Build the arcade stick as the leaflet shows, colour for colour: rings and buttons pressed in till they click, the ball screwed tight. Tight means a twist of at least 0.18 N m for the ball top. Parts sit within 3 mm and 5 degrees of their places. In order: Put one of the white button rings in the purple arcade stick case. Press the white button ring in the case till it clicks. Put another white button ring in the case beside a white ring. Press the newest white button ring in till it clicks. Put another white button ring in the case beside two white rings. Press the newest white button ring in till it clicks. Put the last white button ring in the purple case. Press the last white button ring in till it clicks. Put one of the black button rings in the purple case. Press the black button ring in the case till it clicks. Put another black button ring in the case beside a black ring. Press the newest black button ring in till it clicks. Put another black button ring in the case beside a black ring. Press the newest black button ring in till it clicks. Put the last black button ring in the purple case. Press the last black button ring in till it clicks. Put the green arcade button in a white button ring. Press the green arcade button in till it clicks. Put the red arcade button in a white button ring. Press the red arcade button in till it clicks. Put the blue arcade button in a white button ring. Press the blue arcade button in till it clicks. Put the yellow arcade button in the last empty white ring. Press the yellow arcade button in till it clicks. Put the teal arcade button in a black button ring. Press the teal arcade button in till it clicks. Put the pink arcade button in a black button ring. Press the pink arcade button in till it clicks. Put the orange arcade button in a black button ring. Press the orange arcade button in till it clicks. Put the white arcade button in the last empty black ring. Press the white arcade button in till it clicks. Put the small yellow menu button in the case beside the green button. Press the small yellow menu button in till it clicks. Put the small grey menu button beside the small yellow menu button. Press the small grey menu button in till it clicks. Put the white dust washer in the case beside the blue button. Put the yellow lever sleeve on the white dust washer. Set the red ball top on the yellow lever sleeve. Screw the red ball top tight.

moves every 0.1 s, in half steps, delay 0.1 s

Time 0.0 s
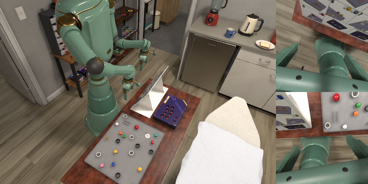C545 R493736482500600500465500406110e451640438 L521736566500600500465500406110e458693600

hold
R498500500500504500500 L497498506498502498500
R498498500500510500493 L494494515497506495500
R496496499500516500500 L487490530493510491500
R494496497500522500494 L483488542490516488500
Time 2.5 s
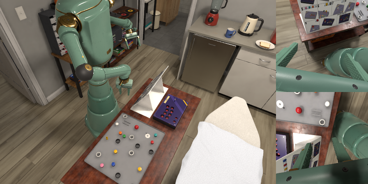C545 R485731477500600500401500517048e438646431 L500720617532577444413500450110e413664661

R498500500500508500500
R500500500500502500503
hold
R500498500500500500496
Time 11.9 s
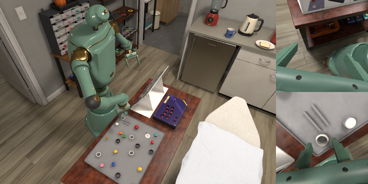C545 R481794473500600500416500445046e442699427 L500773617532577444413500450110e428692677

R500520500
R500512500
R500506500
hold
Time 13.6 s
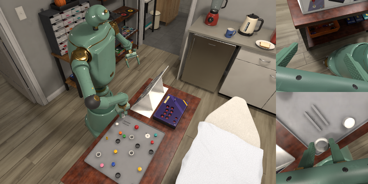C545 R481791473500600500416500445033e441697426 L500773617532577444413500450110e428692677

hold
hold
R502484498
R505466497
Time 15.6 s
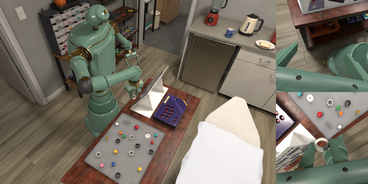C545 R504716457500600500417500445033e441658421 L500773617532577444413500450110e428692677

R559446459
R555464462
R541484470
R527500480
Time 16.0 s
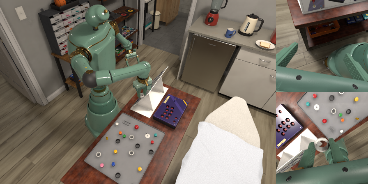C545 R516704448499600501417500445033e448652426 L500773617532577444413500450110e428692677

R514504488
hold
hold
hold
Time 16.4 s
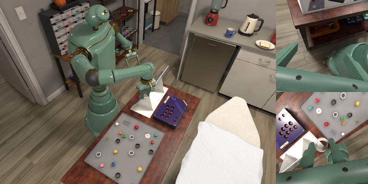C545 R520704446500600500417500445033e450651427 L500773617532577444413500450110e428692677

R500504500 L500502500
R500510500e502506500 L500508500e502506500
R500516500e502514498 L500516500e502512500
R500524500e503524496 L500524500e500520498
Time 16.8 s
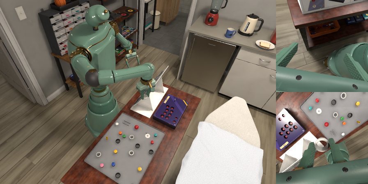C545 R520705445500600500417500445033e450652427 L500773617532577444413500450110e429693677

R500532500e503532494 L500532500e499528496
R500542500e503540492 L498540500e499536494
R500548500e506546491 L498546500e499542492
R500554500e506550491 L500552500e502546490
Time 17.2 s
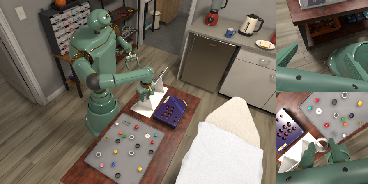C545 R521712445500600500417500445033e451659426 L500781617532577444413500450110e429699676

R500548500e506544491 L500546500e503542492
R500544500e506542491 L500544500e501538492
R500536500502500502500e505538493 L500536500e501534492
R500532500e505536493 L500532500e501530494
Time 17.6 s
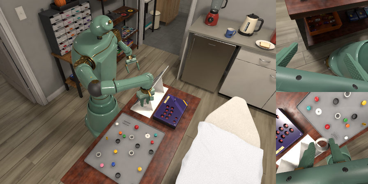C545 R521723445500600500417500445033e452669424 L500791617532577444413500450110e429708674

R500540500e504542490 L498540502e501534492
R500546500e504548488 L500546502e502540490
R500546500e504548488 L500544500e502540490
R500542502e504544488 L500540500e503536492
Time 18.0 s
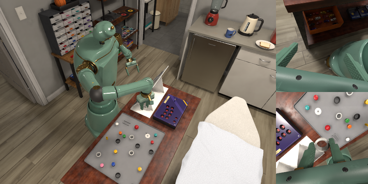C545 R521732445499600501417499445033e453678422 L500800617532577444413500450110e429715672

R498540502e504544488 L498542500e504536490
R500542500e504546488 L498544500500502502500e504538490
R500540500e504542488 L500538500e504532490
R500538500e506542489 L500538500500500500500e504530490
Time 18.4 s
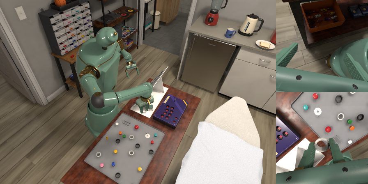C545 R521742446499600501417499445033e454688419 L500809617531577444413499451110e430723670

R498542500e506548489 L498544500e506532491
R500542500e504546488 L500540500e506534489
R500538500e506542489 L500536500e502530490
R500538500e506542489 L500538500e504530490
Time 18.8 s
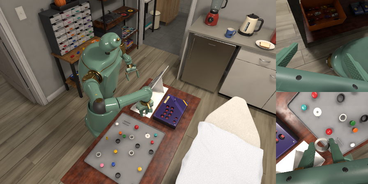C545 R521751445499600500417499445033e455698417 L500818617531577444413499451110e431730668

R498540500e506546489 L500540500e504532488
R500540500e506548489 L500540500e502534486
R500538502e506544489 L500540500e502532486
R498538502e506546489 L500540500e502534486
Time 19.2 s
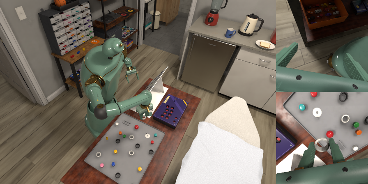C545 R521759445499600501417499445033e456707414 L500827617531577444413499451110e431737666

R498538500e504546488 L500538500e500532486
R500536500e506542489 L498536500e500530486
R498536500e506542489 L498538502e501532484
R498538502500500500500e506546489 L500540500e499536482
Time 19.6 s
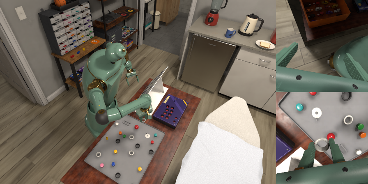C545 R521768445499600500417499445033e457717412 L500835617531577444413499451110e432744663

R498536502e506546489 L500538500e497536479
R498528502e506544489 L500530500e497530479
R498520500e506536491 L500522500500500498500e495522481
R498512500500500500500e503522494 L500514500e494516485
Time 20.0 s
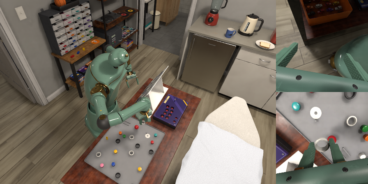C545 R520775446499600500417500445033e458727410 L500843617531577444413499451110e431751659

Re502508498
L500502500
R500500500
hold
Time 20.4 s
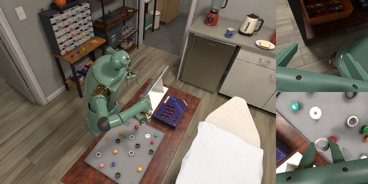C545 R520776446499600500417500445033e458729409 L500845617532577444413500451110e431753657

hold
R511496492
R525490484498500498500
R544486479
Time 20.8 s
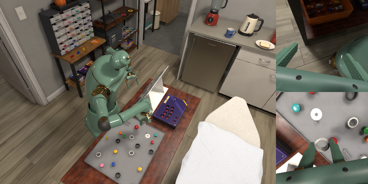C545 R522776444499600500417500445033e459729409 L500845617532577444413500451110e431753657

R564482478
R583484485500500500500
R596488497
R599494514
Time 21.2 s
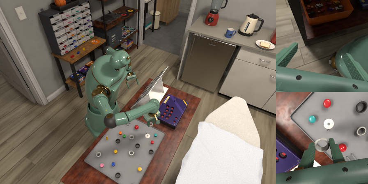C545 R537772441499600501417500445033e468726413 L500845617532577444413500451110e431753657

R597500529
R592506545
R586510556
R576516569
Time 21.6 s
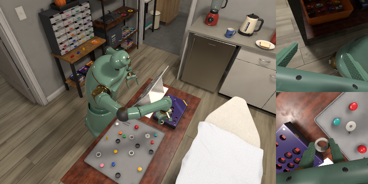C545 R558773448499600500417499445033e487725425 L500845617532577444413500451110e431753657

R563522577
R546524578
R530522569
R516516553
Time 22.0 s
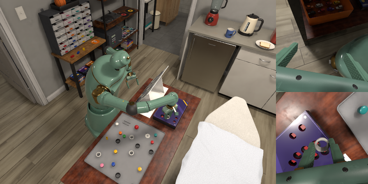C545 R570777463499600500417499445033e500727439 L500845617532577444413500451110e431753657

R507512535
R501506518
hold
hold
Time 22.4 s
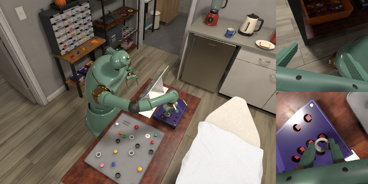C545 R571780470500600500417500445033e504729444 L500845617532577444413500451110e431753657

hold
R498510500
R498522502
R498524502
R498518502
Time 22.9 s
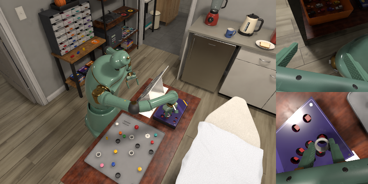C545 R571782470500600500417500445033e504730443 L500845617532577444413500451110e431753657

R498510502
hold
hold
hold
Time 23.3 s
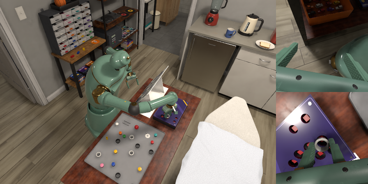C545 R571785470500600500417500445033e504732443 L500845617532577444413500451110e431753657

hold
R500504500
R500510500
R498514500
R498510500
R500508500
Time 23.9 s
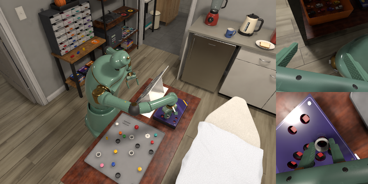C545 R571787470500600500417500445033e504733443 L500845617532577444413500451110e431753657

R500508500
R498506500
R498504500
hold
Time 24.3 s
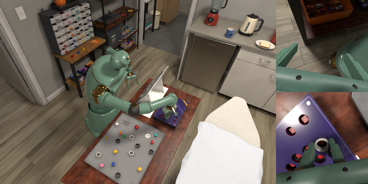C545 R571789470500600500417500445033e504734442 L500845617532577444413500451110e431753657

hold
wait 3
R498498502
hold
hold
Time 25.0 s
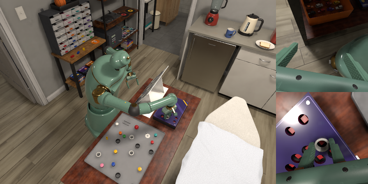C545 R571789470500600500417500445033e504734442 L500845617532577444413500451110e431753657

R500498500500500500515
R500498500500500500505
R498496500
R498488502
